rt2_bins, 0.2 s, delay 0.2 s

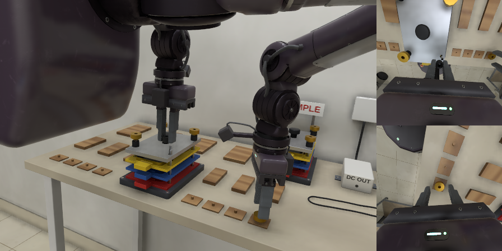R 354 -272 40, 0 0 -100, 92 39 0, 46. L 360 -38 139, 0 0 -100, 1 -100 0, 17. Base. Camera -201 -371 354, 86 43 -28, 46 -89 6

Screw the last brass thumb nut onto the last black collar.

0 128 128 121 128 128 128 148 128 127 123 128 128 128 255 128 128 128
